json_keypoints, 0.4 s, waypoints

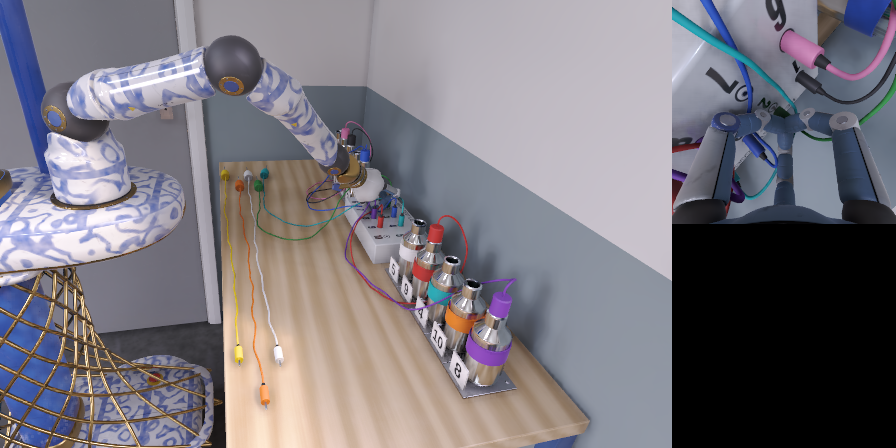R 747 63 79, 72 32 -61, 57 22 79, 0, tips 0 -5 131, 7 4 131, -5 5 131. Base. Camera 320 -914 559, 25 85 -47, 97 -25 6
{"arm": {"points": [660.7, 24.3, 152.7, 741.6, 61.0, 71.4, 753.0, 65.4, 87.2], "thumb": [0.0, -5.5, 130.6], "index": [6.8, 3.8, 130.9], "middle": [-5.1, 4.7, 131.2]}, "base": [0.0, 0.0, 0.000]}

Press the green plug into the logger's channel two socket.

{"arm": {"points": [664.2, 26.2, 146.2, 747.0, 63.9, 67.3, 758.0, 68.1, 83.4], "thumb": [0.0, -3.3, 129.0], "index": [-0.3, -0.4, 127.2], "middle": [2.5, -1.2, 126.5]}, "base": [0.3, 0.0, -0.001]}
